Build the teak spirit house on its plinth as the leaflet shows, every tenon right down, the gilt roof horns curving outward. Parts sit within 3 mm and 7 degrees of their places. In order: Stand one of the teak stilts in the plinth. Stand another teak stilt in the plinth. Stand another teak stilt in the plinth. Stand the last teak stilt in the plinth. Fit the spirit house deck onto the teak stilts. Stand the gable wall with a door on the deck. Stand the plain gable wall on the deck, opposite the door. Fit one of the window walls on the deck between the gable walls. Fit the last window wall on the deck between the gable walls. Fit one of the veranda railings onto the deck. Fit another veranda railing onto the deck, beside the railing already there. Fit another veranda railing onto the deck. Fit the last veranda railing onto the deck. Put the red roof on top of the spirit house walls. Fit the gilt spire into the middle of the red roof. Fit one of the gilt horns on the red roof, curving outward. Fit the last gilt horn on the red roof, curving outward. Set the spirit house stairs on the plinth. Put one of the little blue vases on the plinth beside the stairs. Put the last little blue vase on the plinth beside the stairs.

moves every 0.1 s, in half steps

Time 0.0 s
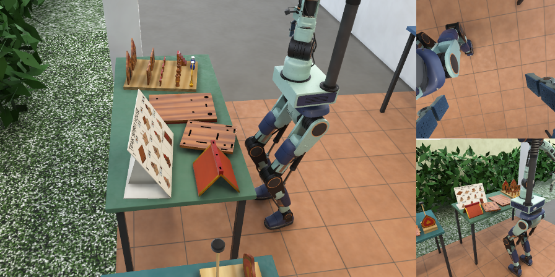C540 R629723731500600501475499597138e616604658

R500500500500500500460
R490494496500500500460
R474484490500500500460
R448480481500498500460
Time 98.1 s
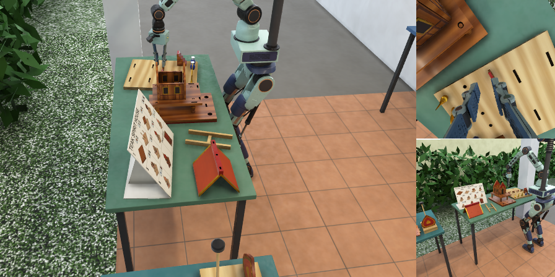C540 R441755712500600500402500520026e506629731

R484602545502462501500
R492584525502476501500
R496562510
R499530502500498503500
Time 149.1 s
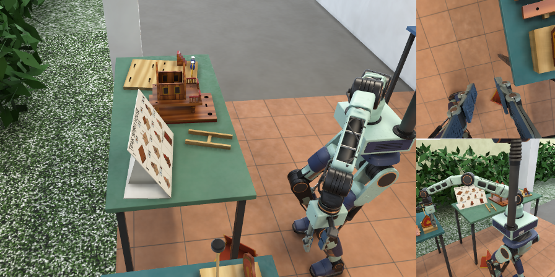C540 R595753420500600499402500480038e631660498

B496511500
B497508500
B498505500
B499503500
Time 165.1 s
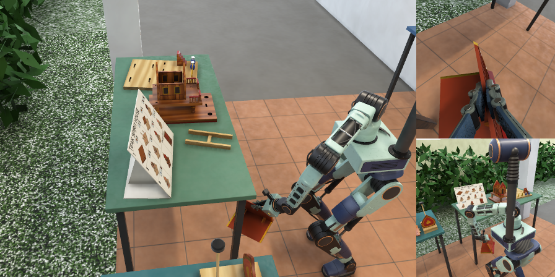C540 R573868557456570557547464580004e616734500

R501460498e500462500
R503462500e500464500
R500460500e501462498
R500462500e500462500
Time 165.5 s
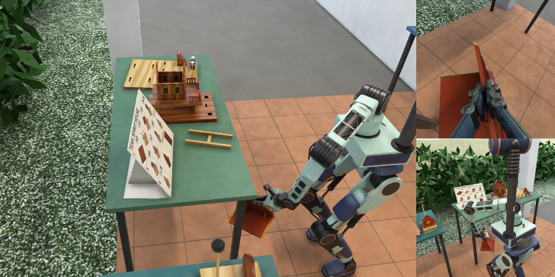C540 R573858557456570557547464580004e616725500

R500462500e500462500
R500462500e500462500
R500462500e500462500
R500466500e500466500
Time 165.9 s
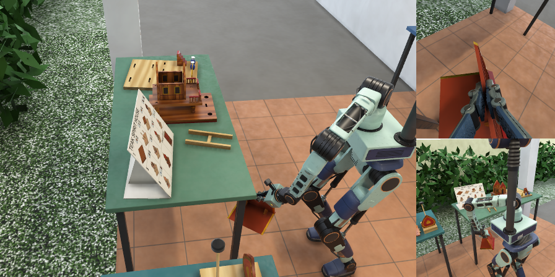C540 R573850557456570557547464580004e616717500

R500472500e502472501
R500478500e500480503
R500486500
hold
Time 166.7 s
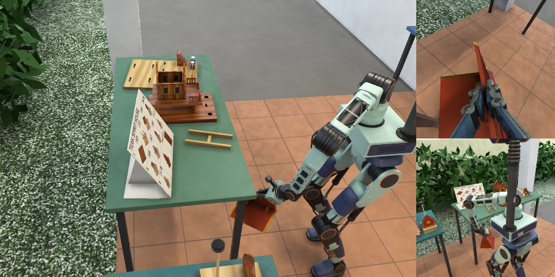C540 R575847557459572556548465580004e615712501

R538498496485516487500
R545496491481522486500
R551490484475524483500
R557486475470526479500
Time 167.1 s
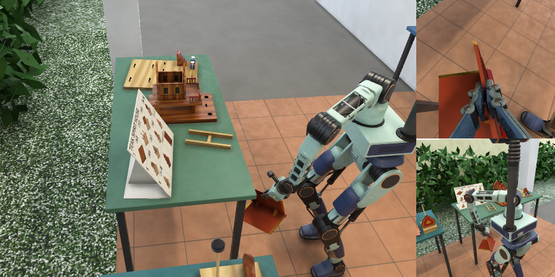C540 R582846556473582550556471578005e609702505

R564482463466528475500
R567478458464526474500
R561468452464524474500e447422578
R553460448462524477500e438422610
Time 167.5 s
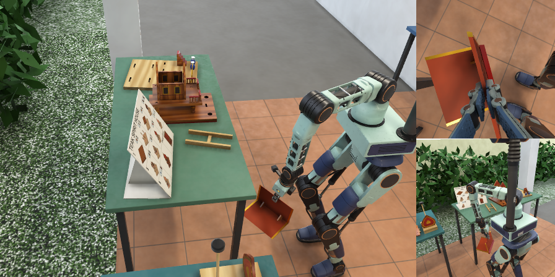C540 R594840546494595531567481572005e601686515

R542450444459524480500e450424608
R530438444459526483500e472426590
R518428441459524486500e484424585
R511422443461522487500e494430580
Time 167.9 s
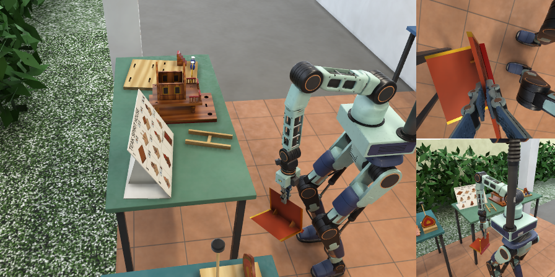C540 R600827534509600500578493563004e593670537

R499412443460520491500e503428575
R492406445460520491500e513430564
R484402451460518494500e518434561
R481400462461516495500
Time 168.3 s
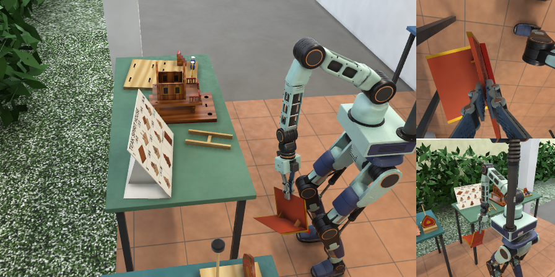C540 R598804521513593465587507549004e596654552

R473400471464516498500
R466398478464516498500
R462398485466514499500
R457398494467512501500
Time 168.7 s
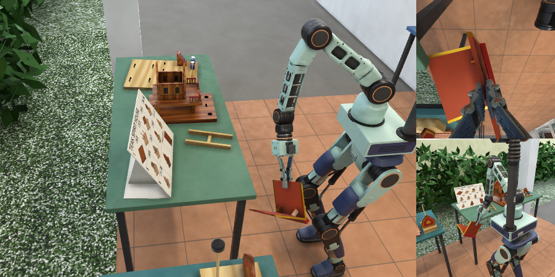C540 R592784517509582444591516538004e602641564

R452402506469510502500
R446406516470510503500
R442412526473510503500
R438416534476510503500
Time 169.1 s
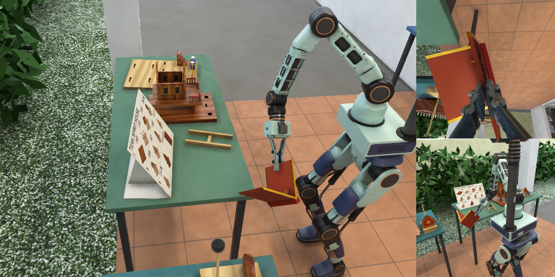C540 R580764520503568427593524527004e609633574

R435424541480508504500
R432434550483508504500
R431444557485508502500
R429452563489508501500
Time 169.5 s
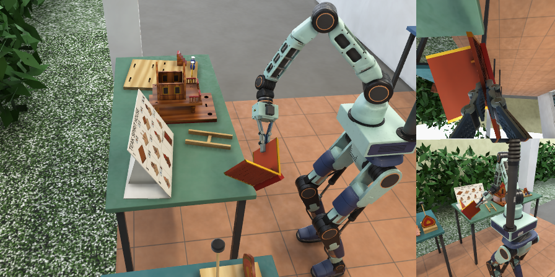C540 R564747533497558418594529517004e611632581

R425462570492510501500
R424472574494510498500
R425484576495510496500
R424496574500510494500
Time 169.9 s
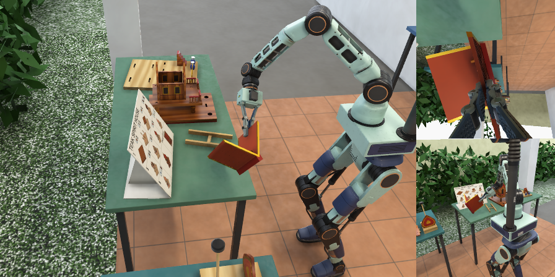C540 R547742550494556417596526510004e608637587

R425512573502512491500
R424526571505512488500
R426542563508512485500
R430556553510514482500
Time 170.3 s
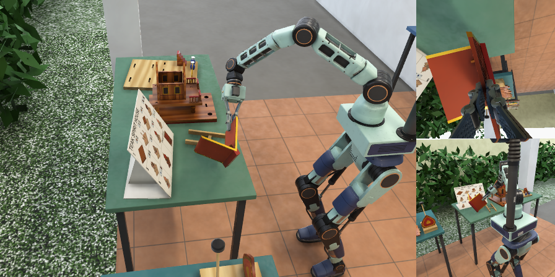C540 R531749565494561421599514504004e600651592

R437566535510514482500
R450566520510512482500
R465558509509510487500
R475568502512510492500
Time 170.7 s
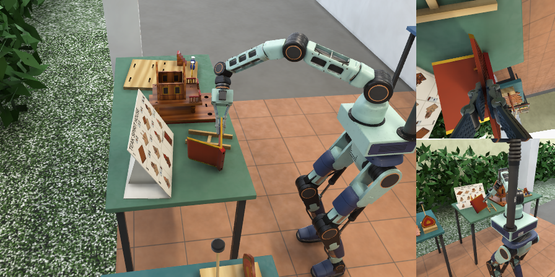C540 R522761570497565424600501497005e593668593

R486544488
hold
hold
hold
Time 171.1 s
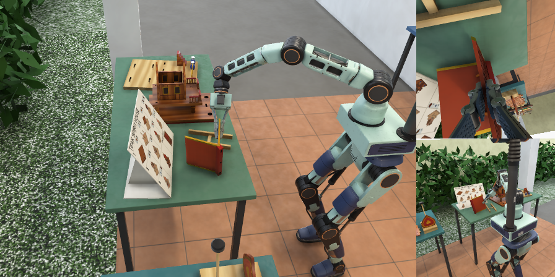C540 R521763569497566425600500496004e592671592

R497508503499502502500
R498510509496500502500
R498514511490500502500
R499516513489502504500
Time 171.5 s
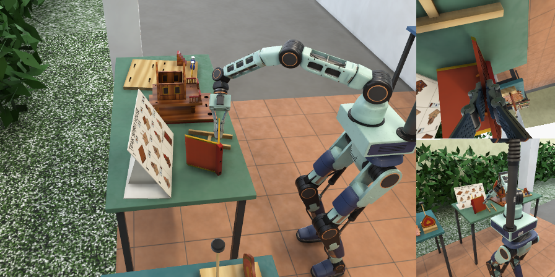C540 R521765571497562422600499496004e591676595

R499518513487502502500
R498520514487500502500
R499518513487500502500
R501516511489502504500
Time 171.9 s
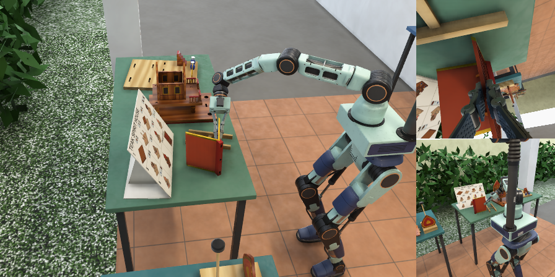C540 R521769574496552415600500496004e592687601

R502512507493502502500
R500508506496502502500
R499504502499500502500
hold
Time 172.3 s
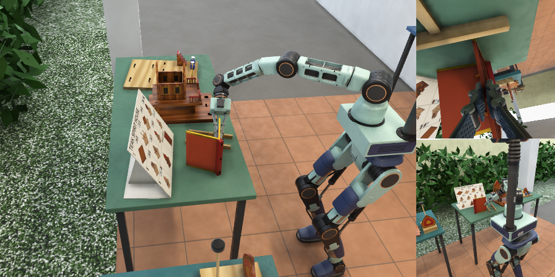C540 R521771575496549413600501495004e593692603

hold
R500502500
R500502500500500500532
hold
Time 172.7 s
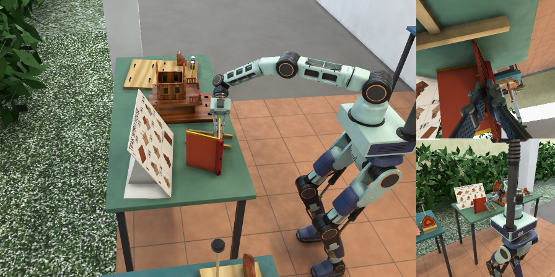C540 R521771575496549413600501496009e593693603

hold
hold
hold
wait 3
R500500503
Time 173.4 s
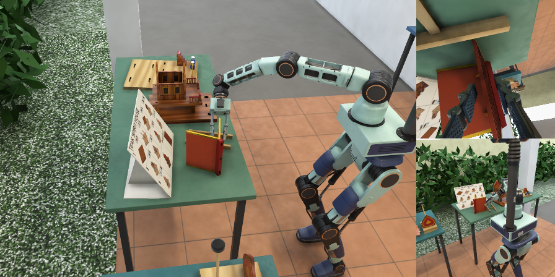C540 R521771575496549413600501495038e593692603

R501492511
R500482521
R501474533
R501466541502500501500
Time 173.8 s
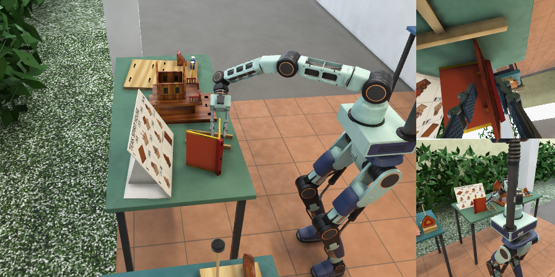C540 R521768578496549413600501495038e594692605

R498450557506498505500
R491430567515494510500
R484414563529488518500
R478402550541480526500
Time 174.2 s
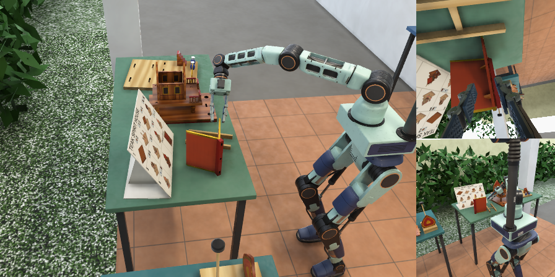C540 R520756591495556418600507499038e595684607

R481392534547474528500
R490390520547472525500e505388443
R500388500545466521500
R513390477545460516500
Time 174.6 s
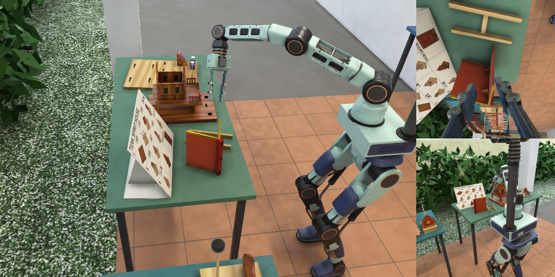C540 R517729598496583444593524528038e597661596

R531406450542456507500
R547424429537452498500
R558452416532450491500
R566472407529448485500
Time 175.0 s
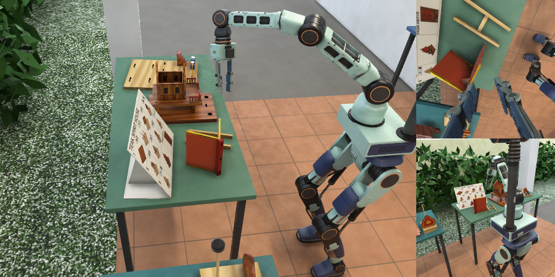C540 R526712584510595471576512564038e603642576

R575490403527448478500
R576502407525448474500
R576512417525448474500
R573516426525450474500
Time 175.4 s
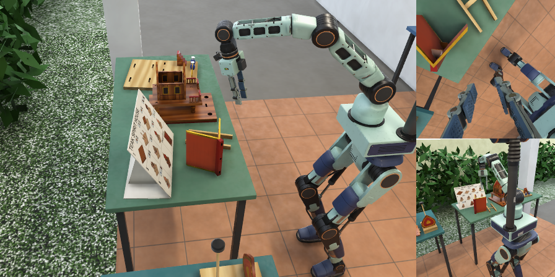C540 R542711564531595498545487588038e608635557

R571520432525450474500
R564520439524450476500
R559520445525450477500
R554520451525448477500
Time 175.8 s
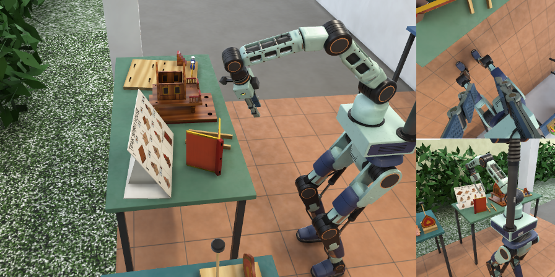C540 R557715550541586531506464593038e612635541

R544520456527448478500
R537520461527448481500
R529522464526450483500
R520522465526450483500e524522433
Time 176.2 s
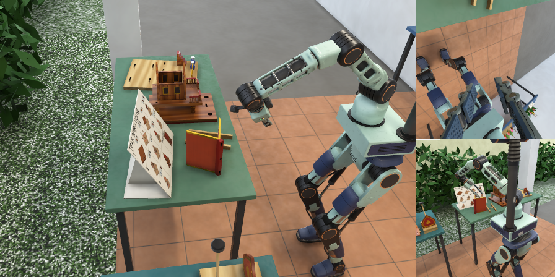C540 R565720541534570562465448578038e617637527

R512524462526448483500
R505526461525446484500
R498530463522448484500
R491534462523448483500
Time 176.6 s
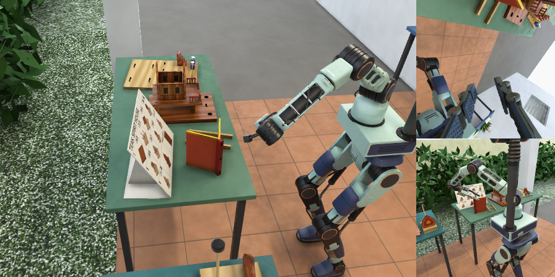C540 R566726533512553584432443546038e623643513

R482542460524446481500
R476548458523446480500
R468554461521448479500
R461562466521450479500
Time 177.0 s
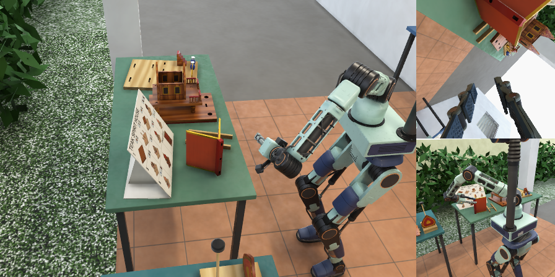C540 R561736524483538591413450504038e626653503

R450572472524450476500
R438580480525452471500
R426584496525458471500
R418588511526460470500
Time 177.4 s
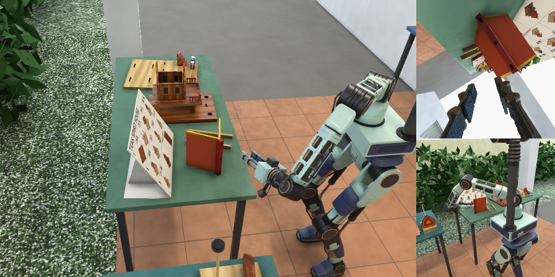C540 R548753520458526587411472465038e623670496

R417578525525468471500
R423564533522474474500
R440546532517482480500
R459528525511488488500
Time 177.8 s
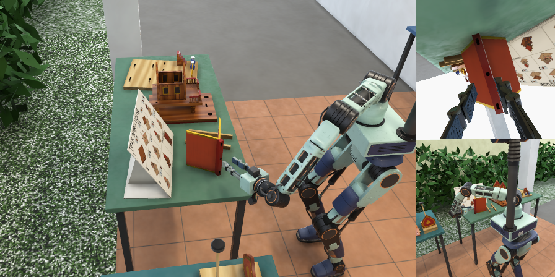C540 R532768525446520582416497445038e617685498

R477512517505494494500
R492502506
hold
R500500500
R499502502
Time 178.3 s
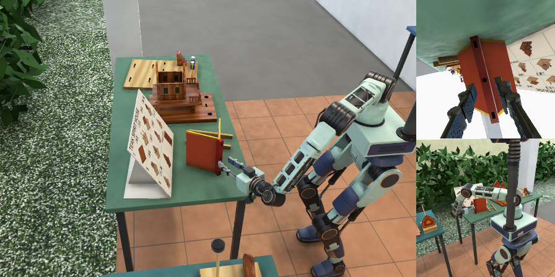C540 R529769527444520581418501443038e616687499

R492504515497498500500
R485508526496498502500
R479510532
R479510530
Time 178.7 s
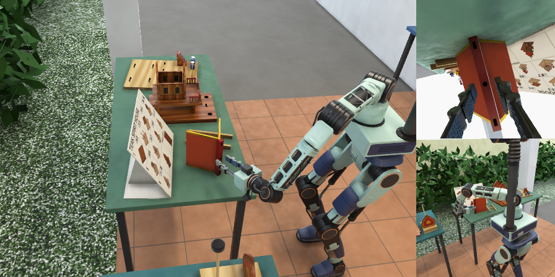C540 R526771532443521580418499442038e614687500

R481508528
R484506524
R490504515
hold
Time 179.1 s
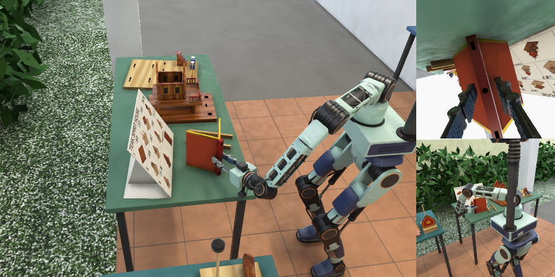C540 R523772537444521580418499442038e612688502

hold
hold
hold
R501500498500500500462
hold
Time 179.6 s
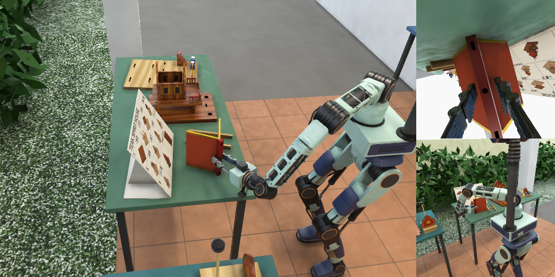C540 R523772537443521580418499442033e612688502

hold
hold
hold
hold
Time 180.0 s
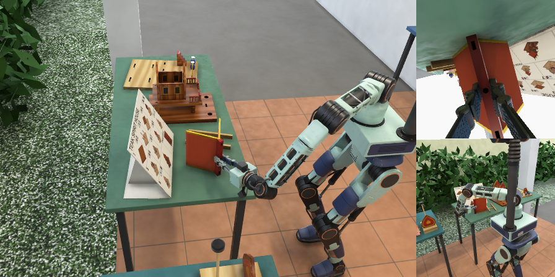C540 R523772537443521580418499442017e612688502

hold
hold
R500498500
R499486502499500502500
R499472502496502502500
